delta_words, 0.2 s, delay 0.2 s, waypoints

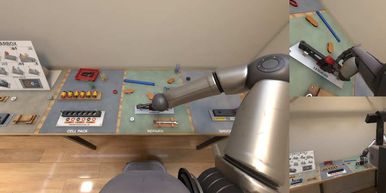R 60 553 323, -1 100 -1, 12 1 99, 1, tips 14 28 90, 16 46 92, 5 38 52, -8 35 47. Base. Head 0 56. Camera 619, 0 83 56, 100 0 0

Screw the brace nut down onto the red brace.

R near 3 cw 58 close 1t501506498i501495497m500500500r500500500 B500500500 E500499
